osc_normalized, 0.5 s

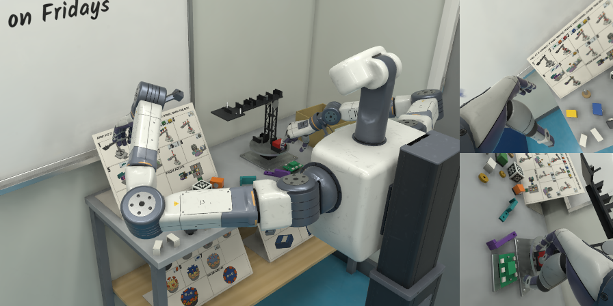R 593 -358 100, 35 -14 -93, 64 76 13, 38, tips 15 10 124, 15 83 125, 6 44 74, -10 40 66, -21 39 60. L 599 309 332, 0 0 -100, -100 0 0, 96, tips 15 12 123, 21 -106 124, 4 -106 125, -13 -107 122, -28 -104 102. Base. Camera -548 979 1039, 65 -58 -48, -66 -75 1

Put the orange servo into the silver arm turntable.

[-0.213, 0.025, -0.059, 0.174, 0.129, -0.528, 0.21, 0.000, 0.000, 0.000, 0.000, 0.000, 0.000, 0.000, 0.000, 0.000, 0.000, 0.000, 0.000, 0.000, 0.000, 0.000, 0.000, 0.000, 0.000, 0.000, 0.000, 0.000, -1.00, 0.000, 0.000, 0.000, 0.000, 0.000, 0.000, 0.000, 0.000, 0.000, 0.000, 0.000, 0.000, 0.000, 0.000, 0.000, 0.000, 0.000, 0.000]
